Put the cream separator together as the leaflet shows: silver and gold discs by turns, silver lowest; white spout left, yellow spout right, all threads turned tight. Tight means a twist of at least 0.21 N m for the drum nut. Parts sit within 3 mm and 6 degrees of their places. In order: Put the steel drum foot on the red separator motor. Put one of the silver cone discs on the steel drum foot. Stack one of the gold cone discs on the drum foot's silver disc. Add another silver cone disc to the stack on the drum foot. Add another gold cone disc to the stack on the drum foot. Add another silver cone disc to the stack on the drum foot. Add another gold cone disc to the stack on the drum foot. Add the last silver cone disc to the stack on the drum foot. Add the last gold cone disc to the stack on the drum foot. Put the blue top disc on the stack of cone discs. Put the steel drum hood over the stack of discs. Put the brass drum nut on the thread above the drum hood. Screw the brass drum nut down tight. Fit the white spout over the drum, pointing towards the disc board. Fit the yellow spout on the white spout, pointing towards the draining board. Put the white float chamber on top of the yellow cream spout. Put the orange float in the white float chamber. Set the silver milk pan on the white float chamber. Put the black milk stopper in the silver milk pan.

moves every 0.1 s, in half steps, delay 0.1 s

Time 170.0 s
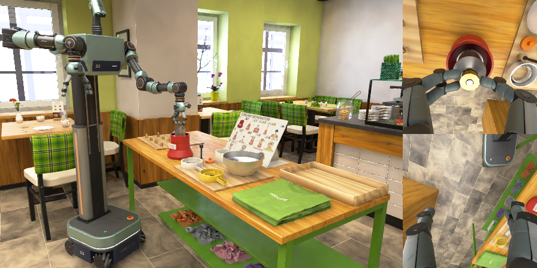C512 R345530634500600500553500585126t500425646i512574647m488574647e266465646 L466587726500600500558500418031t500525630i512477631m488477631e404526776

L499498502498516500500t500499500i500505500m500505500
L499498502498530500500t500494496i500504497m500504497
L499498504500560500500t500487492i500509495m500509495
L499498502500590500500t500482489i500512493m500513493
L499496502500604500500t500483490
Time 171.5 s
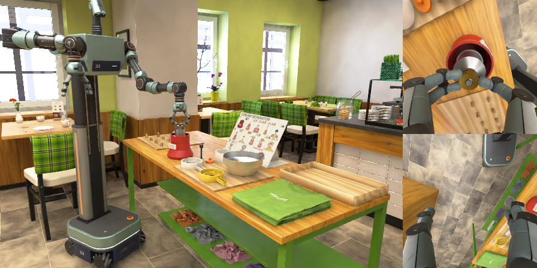C512 R345530634500600500553500585126t500425646i512574647m488574647e266465646 L466587726500600500400500508024t500521629i512480631m488480630e403526777

L499498504500606502500
L499498504500608502500
L499498504500606500500
L499498504500608500500
L499498504500610500500
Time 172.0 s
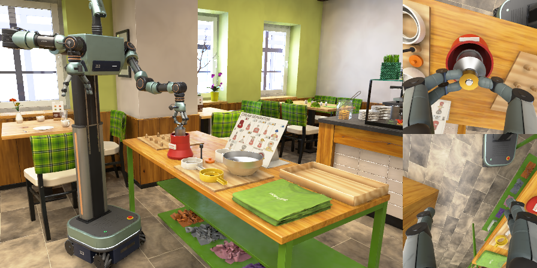C512 R345530634500600500553500585126t500425646i512574647m488574647e266465646 L466587726500600500449500586024t500521629i512480631m488480631e403526777

L501498504500608502500
L501498504500608502500
L501498504500606500500
L499498502500608500500
L499498502500606500500
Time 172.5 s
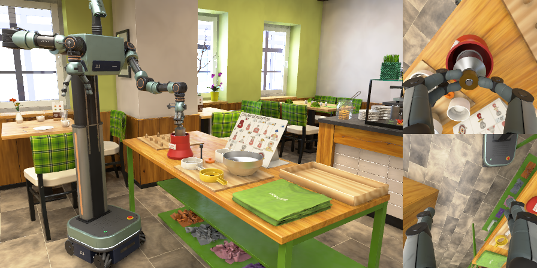C512 R345530634500600500553500585126t500425646i512574647m488574647e266465646 L466587726500600500542500591024t500521629i512480631m488480630e404526777

L500498502500608500500
L500498502500606498500
L499498502500608498500
L499498502500608500500
L499498502500602500500
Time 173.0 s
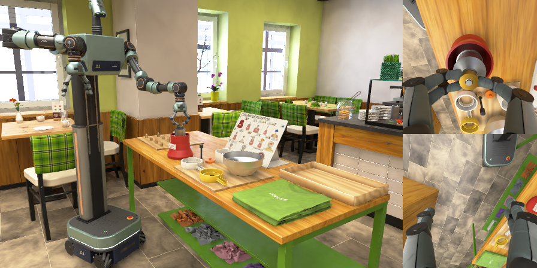C512 R345530634500600500553500585126t500425646i512574647m488574647e266465646 L466587726500600500600500508024t500521629i512480631m488480630e404526777

L499498502500584500500
L499498502500560498500
L499498502500532498500
hold
hold
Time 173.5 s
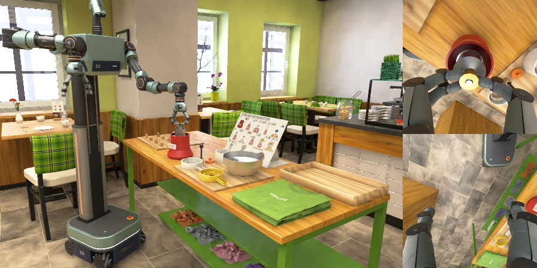C512 R345530634500600500553500585126t500425646i512574647m488574647e266465646 L466588726500600500592500462024t500521629i512480631m488480630e404526776

hold
L499498504500496500500t500493497i500505498m500506498
L499498504500492500500t500501500i500501500m500501500
L499498502500482500500t500502500i500498500m500499500
L499498502500470500500t500503500i500497500m500497500
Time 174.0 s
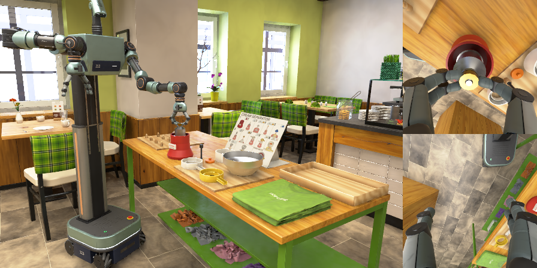C512 R345530634500600500553500585126t500425646i512574647m488574647e266465646 L466587726500600500594501466025t500522630i512480631m488479631e404525776

L499498504500440498500i500497500
L499498504500412498500
L499498504500396500500
L499498502498392500500
L499498504500390500500
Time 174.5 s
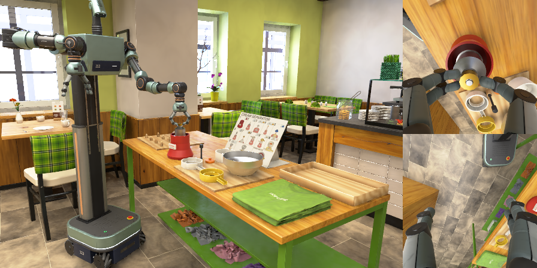C512 R345530634500600500553500585126t500425646i512574647m488574647e266465646 L466587726500600500595500532030t500524630i512477631m488477631e404526777

L499498504500392500500
L499496504500392500500
L499498502500392500500
L499498502500392500500
L499498502500394500500
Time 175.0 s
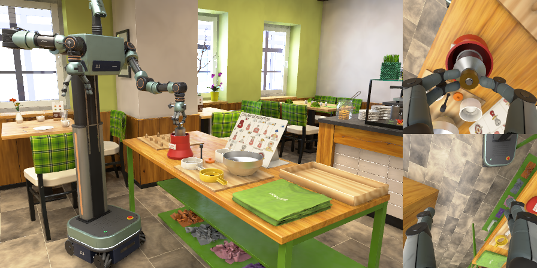C512 R345530634500600500553500585126t500425646i512574647m488574647e266465646 L466587726500600500527500596030t500524630i512477631m488477631e404526777

L497498505500392500500
L497498505500392500500
L499498502500392500500
L499498502500394500500
L499498502500392500500
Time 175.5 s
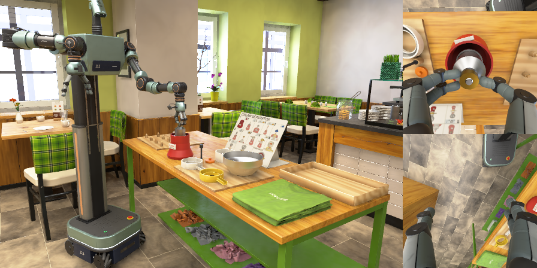C512 R345530634500600500553500585126t500425646i512574647m488574647e266465646 L466587726500600500436500577030t500524630i512477631m488477631e404526777

L499498502500392500500
L499498502500394500500
L499498502500394498500
L499498502500394498500
L499498502500392500500
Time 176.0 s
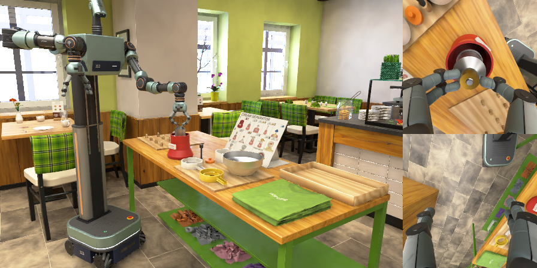C512 R345530634500600500553500585126t500425646i512574647m488574647e266465646 L465587726500600500402500482030t500524630i512477631m488477631e404526777

L499498502500392500500
L501498504500394500500
L501498504500394500500
L501498504500394500500
L499498502500394500500
